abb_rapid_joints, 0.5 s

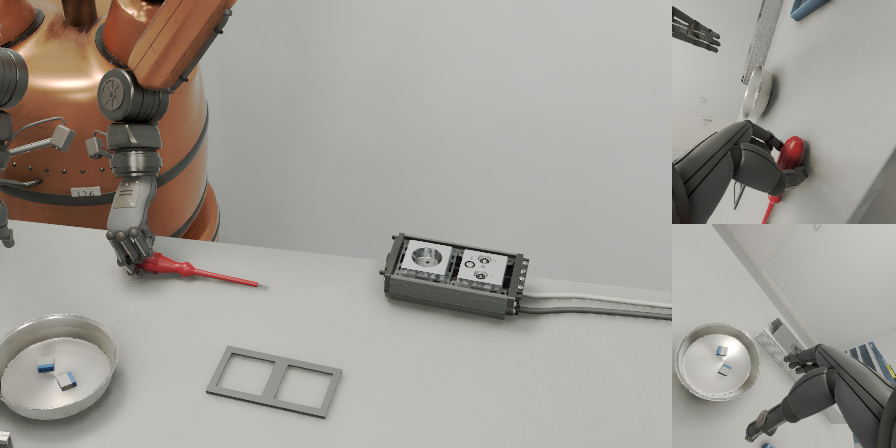R joints -34 57 -3 73 -55 39 67, 595 113 142, 0 0 -100, 100 0 0, 81, tips 13 -10 103, 18 89 104, 3 90 105, -11 90 102. L joints 34 37 28 139 37 -50 -76, 421 224 14, 4 28 -96, -99 13 -1, 14, tips 17 -21 104, 13 -57 104, 5 -38 54, -9 -36 49. Torso joints 19. Camera 1452 640 987, -76 -12 -64, -16 99 0
T_ROB_R: MoveAbsJ [-33.6,56.7,-3.0,73.0,-55.1,39.1,66.5], vmax, fine, tool0;
T_ROB_R: g_MoveTo 80.6;
T_ROB_R: Set_thumb [12.5,-10.3,103.3];
T_ROB_R: Set_index [17.8,89.0,104.3];
T_ROB_R: Set_middle [3.3,89.6,105.3];
T_ROB_R: Set_ring [-10.6,89.9,102.2];
T_ROB_L: MoveAbsJ [33.7,36.8,28.3,139.2,36.6,-49.9,-76.3], vmax, fine, tool0;
T_ROB_L: g_MoveTo 14.1;
T_ROB_L: Set_thumb [17.3,-20.8,104.0];
T_ROB_L: Set_index [12.8,-56.8,104.5];
T_ROB_L: Set_middle [5.4,-38.2,54.1];
T_ROB_L: Set_ring [-8.8,-35.6,49.1];
Set_torso [18.6];

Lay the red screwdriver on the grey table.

T_ROB_L: MoveAbsJ [33.6,36.6,28.3,139.1,36.7,-49.8,-76.4], vmax, fine, tool0;
T_ROB_L: g_MoveTo 21.6;
T_ROB_L: Set_thumb [12.8,-15.1,104.5];
T_ROB_L: Set_index [12.8,-63.1,105.1];
T_ROB_L: Set_middle [5.4,-36.8,61.9];
T_ROB_L: Set_ring [-8.8,-34.2,54.6];
